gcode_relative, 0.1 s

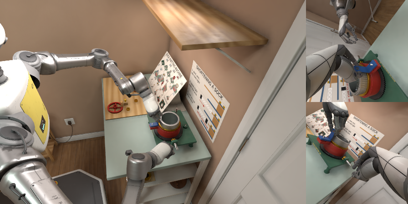R 607 -229 138, 39 16 -91, 84 34 42, 7, tips 17 39 135, 26 62 136, 7 62 135, -10 43 72. L 647 -30 176, 47 -5 -88, 11 99 1, 9, tips 16 -33 133, 17 -66 135, 7 -49 68, -11 -47 60. Base. Camera 345 -651 898, 30 69 -66, 93 -37 4

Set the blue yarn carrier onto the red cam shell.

T1 G91 G1 X0.0 Y0.0 Z0.0 A0.0 B0.0 C0.0 S6.2
T2 G91 G1 X-0.1 Y-0.1 Z2.3 A0.0 B0.0 C0.0 S0.0
